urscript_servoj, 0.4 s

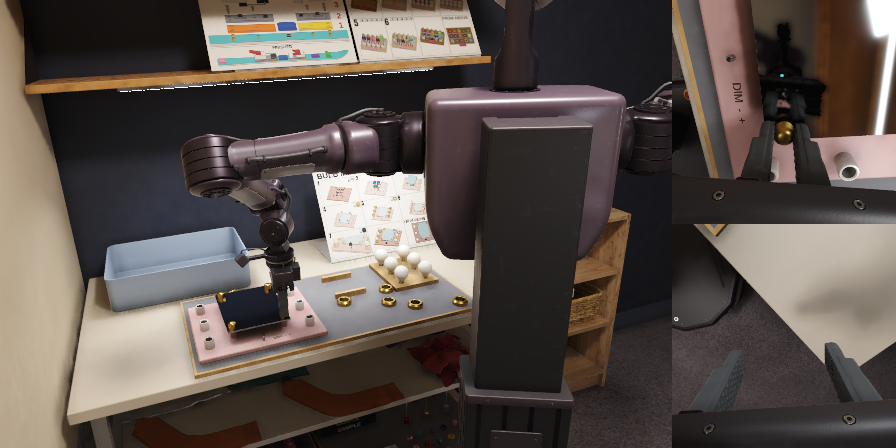R joints 95 38 -110 109 -73 -1 79, 426 -139 921, 0 0 -100, 99 -14 0, 69. L joints 91 116 -121 120 -63 -15 20, 208 471 849, 0 0 -100, 94 35 0, 17. Torso joints 773. Base. Camera -868 169 1459, 93 14 -34, 14 -99 -4
servoj([1.6655, 0.6558, -1.9175, 1.9076, -1.2708, -0.0224, 1.3780]) # right
rq_move(95) # right
servoj([1.5801, 2.0303, -2.1138, 2.0888, -1.0971, -0.2629, 0.3493]) # left
rq_move(217) # left
set_torso([0.773])
set_base([0.000, 0.000, 0.0000])

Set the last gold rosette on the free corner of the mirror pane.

servoj([1.6661, 0.6545, -1.9169, 1.9069, -1.2719, -0.0212, 1.3788]) # right
servoj([1.5578, 2.0100, -2.1214, 2.0758, -1.0661, -0.2585, 0.1277]) # left
rq_move(255) # left
set_base([0.000, 0.000, 0.0001])
